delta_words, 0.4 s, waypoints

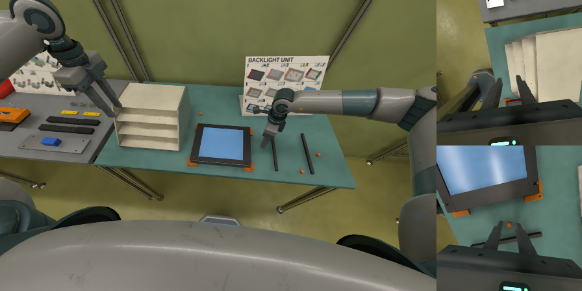R 233 608 407, 1 100 0, 44 0 90, 37. L -374 369 391, 0 100 -1, 10 1 100, 40. Base. Head 6 57. Camera 637, 0 84 54, 100 0 0

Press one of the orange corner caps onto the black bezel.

R left 1 down 14 away 1 tipaway 0 L right 0 E499499
